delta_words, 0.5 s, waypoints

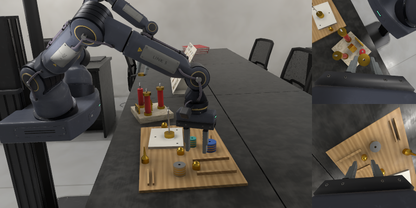R 101 399 775, -1 100 1, -93 -1 37, 42. L -87 281 1394, -24 90 -37, -84 0 54, 37. Base. Camera 483, -2 31 95, 100 6 0

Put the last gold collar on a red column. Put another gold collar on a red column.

R down 12 tipaway 0 L away 1 close 7 B500500500
